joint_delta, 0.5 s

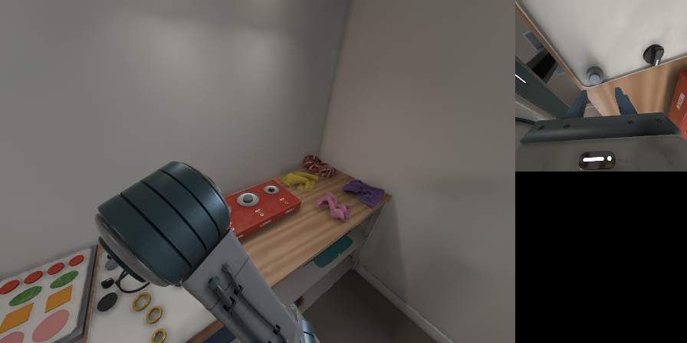R joints -58 19 -36 141 -9 37 135, 326 58 68, -8 -34 -94, 97 -25 1, 51. Torso joints 535. Base. Camera 1 104 711, 74 -44 -51, -51 -86 0

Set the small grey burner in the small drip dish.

R493509510510515486513500 B500500500
